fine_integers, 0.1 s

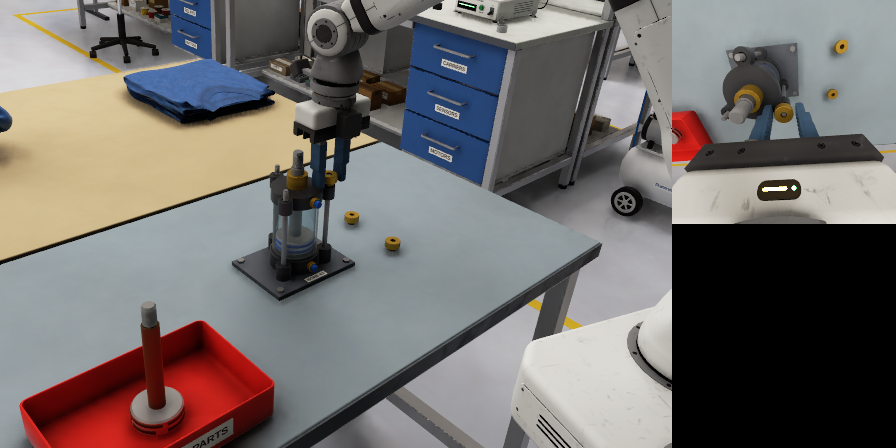R 510 314 161, 0 0 -100, 31 -95 0, 32. Camera -327 716 611, 77 -39 -50, -41 -91 7
50978,31450,16126,30997,4927,-32,3243

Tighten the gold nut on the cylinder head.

50991,31456,16102,30832,5887,-41,43
